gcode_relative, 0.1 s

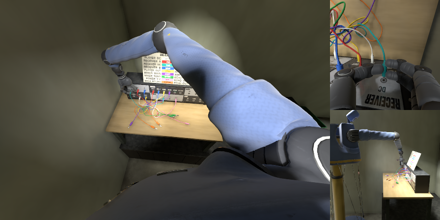R 925 44 139, 2 -14 -99, 42 90 -12, 2, tips 0 -14 158, 15 9 160, -15 12 159. Head -19 53. Camera 129 -8 855, 57 -20 -80, -32 -95 1

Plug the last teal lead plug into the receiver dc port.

G91 G1 X2.1 Y-1.3 Z0.1 A0.0 B0.0 C0.0 S0.0
